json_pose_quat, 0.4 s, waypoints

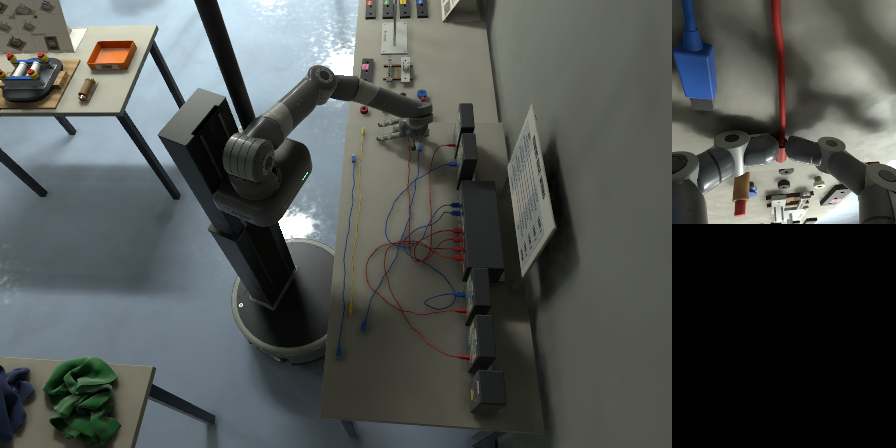R 291 665 8, -27 36 -89, -91 -38 13, 4, tips 0 -17 158, 30 119 162, 0 11 160, -30 118 163. Base. Camera 731 -588 1507, -30 42 -86, 89 45 -8
{"arm": {"position": [0.291, 0.665, 0.008], "rotation": [0.073, -0.802, 0.550, 0.221], "gripper": 0.004, "thumb": [0.000, -0.017, 0.158], "index": [0.030, 0.119, 0.162], "middle": [0.000, 0.011, 0.160], "ring": [-0.030, 0.118, 0.163]}, "base": [0.000, 0.000, 0.000]}

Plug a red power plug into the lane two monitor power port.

{"arm": {"position": [0.291, 0.664, 0.025], "gripper": 0.000, "thumb": [0.000, -0.005, 0.151], "index": [0.030, 0.106, 0.171], "middle": [0.000, -0.008, 0.148], "ring": [-0.030, 0.108, 0.170]}}
